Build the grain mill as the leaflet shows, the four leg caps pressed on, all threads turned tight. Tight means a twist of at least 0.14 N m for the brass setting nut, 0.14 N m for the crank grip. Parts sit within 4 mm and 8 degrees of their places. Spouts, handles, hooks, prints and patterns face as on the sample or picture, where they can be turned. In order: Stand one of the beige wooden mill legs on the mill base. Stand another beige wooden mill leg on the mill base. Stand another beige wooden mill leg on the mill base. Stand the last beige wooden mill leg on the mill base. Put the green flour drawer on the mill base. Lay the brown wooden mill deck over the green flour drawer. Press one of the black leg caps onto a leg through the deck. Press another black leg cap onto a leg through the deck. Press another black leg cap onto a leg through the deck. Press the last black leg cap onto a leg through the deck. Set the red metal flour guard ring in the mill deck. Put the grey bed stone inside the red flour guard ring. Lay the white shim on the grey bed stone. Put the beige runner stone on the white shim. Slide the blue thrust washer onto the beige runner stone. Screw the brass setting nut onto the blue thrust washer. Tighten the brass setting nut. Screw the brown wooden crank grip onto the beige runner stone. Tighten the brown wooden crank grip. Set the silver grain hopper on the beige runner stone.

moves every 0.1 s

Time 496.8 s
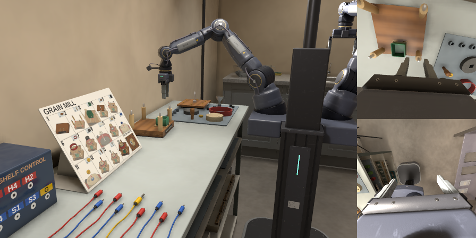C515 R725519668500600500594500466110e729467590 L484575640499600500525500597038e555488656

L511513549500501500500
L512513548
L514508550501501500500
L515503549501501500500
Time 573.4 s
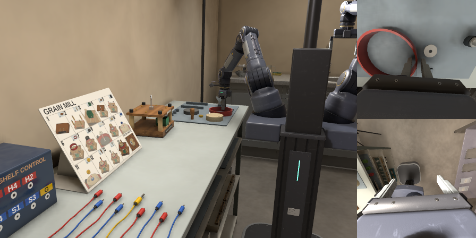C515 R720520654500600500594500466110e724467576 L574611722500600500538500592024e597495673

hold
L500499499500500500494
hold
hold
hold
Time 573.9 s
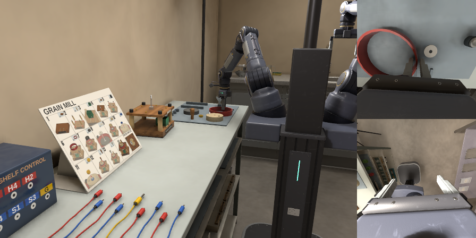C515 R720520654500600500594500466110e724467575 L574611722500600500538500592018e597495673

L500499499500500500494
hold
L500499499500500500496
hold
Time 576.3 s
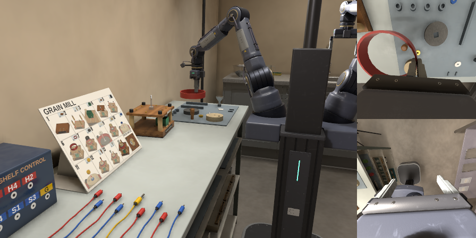C515 R720519654500600500594500466110e724467576 L527575683501600501540499591004e575472640

L462478468
L461478467
L461479467500500500500
L462480467
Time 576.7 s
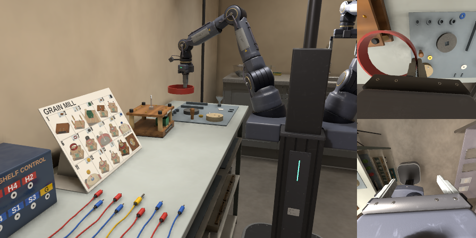C515 R720520654500600500594500466110e724467576 L508565668500600500541500591004e571472636

L462481467500501500500
L461483467
L460486466
L460490466499501501500
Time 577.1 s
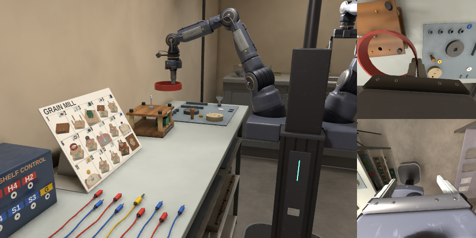C515 R720520654500600500594500466110e724467576 L491559654501600501542499591004e565475638

L458496465
L460504466
L465515470
L473525476
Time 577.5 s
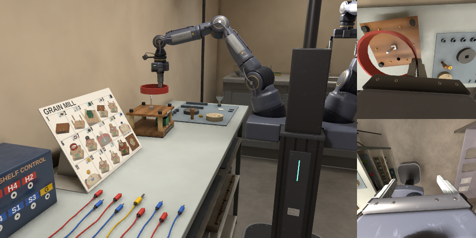C515 R720520654500600500594500466110e724467576 L477562642501600500543500590004e553485642

L485533486
L494536493500500501500
L500529498
L501518499
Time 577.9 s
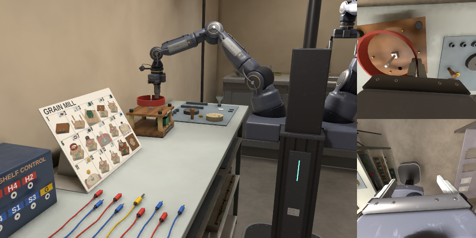C515 R720520654500600500594500466110e724467576 L472577638500600500543500590004e546492643

L501508499
hold
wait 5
L502499499
hold
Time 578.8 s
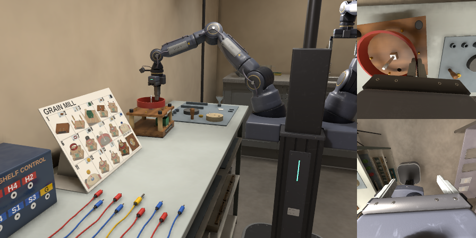C515 R720519654500600500594500466110e724467576 L473579639500600500543500590004e546492644

hold
hold
L501501498
L501503498
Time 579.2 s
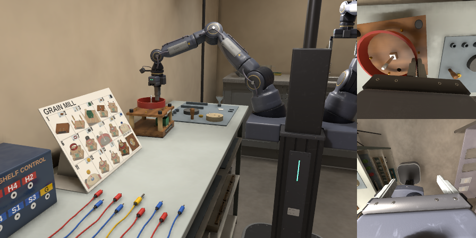C515 R720520654500600500594500466110e724467576 L473579638500600500543500590004e546492644

L500505498
L500505499
L501504499
L501504499
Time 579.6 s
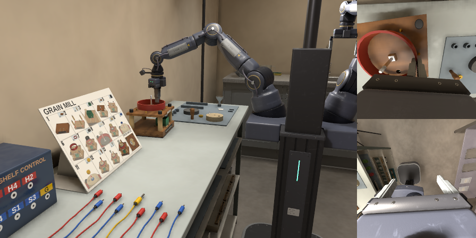C515 R720520654500600500594500466110e724467576 L473582638500600500543500590004e545493644

L501505499
L501506498
L500504498
hold
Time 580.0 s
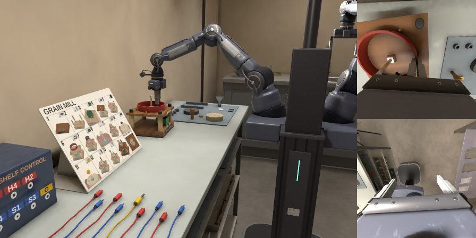C515 R720520654500600500594500466110e724467576 L473584638500600500543500590004e544494645

hold
L501500499500500500514
hold
hold
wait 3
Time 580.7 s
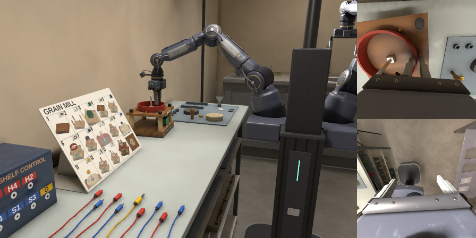C515 R720520654500600500594500466110e724467576 L473584638500600500543500590018e544495645

hold
hold
L501492499
L501483499
L500470499e508491498
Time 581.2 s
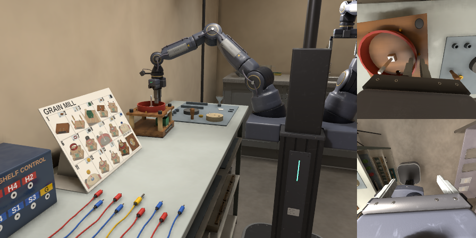C515 R720519654500600500594500466110e724467576 L473582638500600500543500590018e545493644

L501461500500500500540
L505462505500500500540
L509468510500500500540
L517486521500500500540
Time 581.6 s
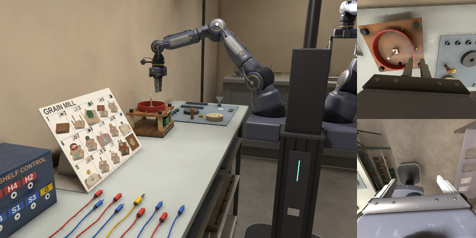C515 R720519654500600500594500466110e724467576 L474566641500600500543500590026e550488643

L523504531500500500540
L527516537500500500540
L528520539500500500540
L529521540501500500540
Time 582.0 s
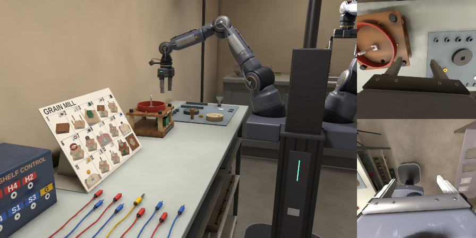C515 R720520654500600500594500466110e724467576 L483570654500600500543501590076e558484646

L529521540501500500527
L529521540e513504518
L529522540
L529522539
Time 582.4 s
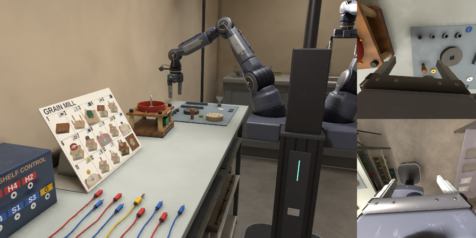C515 R720520654500600500594500466110e724467576 L497581674500600500543500590110e563485653

L529521539
L530521540
L530522541
L529522540
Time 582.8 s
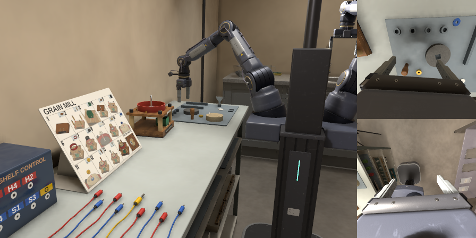C515 R720520654500600500594500466110e724467576 L508590690500600500543500590110e569490662

L529522540
L524522533
L518523524
L510520513
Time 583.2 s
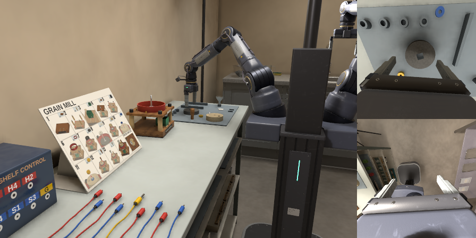C515 R720520654500600500594500466110e724467576 L519600706500600500543500590110e573497670

L504516505
L501508500
hold
hold
hold
